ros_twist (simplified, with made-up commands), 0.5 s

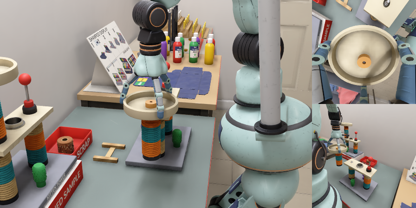R 242 258 289, 0 0 -100, -99 -15 0, 142, tips 0 -84 144, 72 41 144, -73 41 144. Base. Camera -96 1153 706, 31 -86 -40, -94 -34 0

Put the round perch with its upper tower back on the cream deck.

twist: {linear: {x: 0.032, y: -0.124, z: 0.188}, angular: {x: 0.01, y: 0.01, z: 0.00}}
gripper: {position: 0.137}
thumb: {thumb_x: 0.000, thumb_y: 0.000, thumb_z: 0.000}
index: {index_x: 0.002, index_y: 0.001, index_z: 0.002}
middle: {middle_x: 0.000, middle_y: 0.000, middle_z: 0.000}
cmd_vel: {linear: {x: 0.000, y: 0.000}, angular: {z: 0.000}}
